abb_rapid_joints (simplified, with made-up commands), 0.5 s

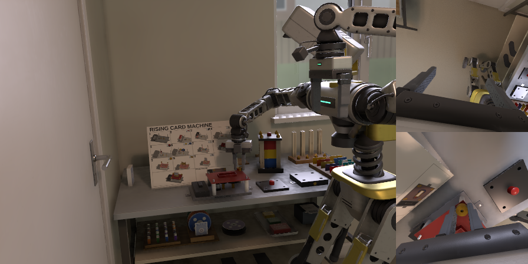R joints 44 83 -63 122 -105 76 153, 322 -356 845, 0 0 -100, -92 40 0, 24. L joints 7 121 28 120 -45 101 -139, 269 301 1179, 0 0 -100, 0 -100 0, 110. Torso joints 405. Base. Camera 683 1042 1293, -13 -97 -19, -99 14 -6
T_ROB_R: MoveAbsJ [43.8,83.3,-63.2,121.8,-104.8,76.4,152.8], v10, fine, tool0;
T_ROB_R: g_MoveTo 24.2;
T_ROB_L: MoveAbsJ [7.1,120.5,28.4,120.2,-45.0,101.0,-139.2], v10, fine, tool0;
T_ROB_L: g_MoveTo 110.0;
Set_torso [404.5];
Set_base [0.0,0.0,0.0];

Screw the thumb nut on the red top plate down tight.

T_ROB_R: MoveAbsJ [43.8,83.3,-63.2,121.8,-104.8,76.4,150.3], v10, fine, tool0;
T_ROB_R: g_MoveTo 39.2;
Set_base [0.2,0.0,0.0];
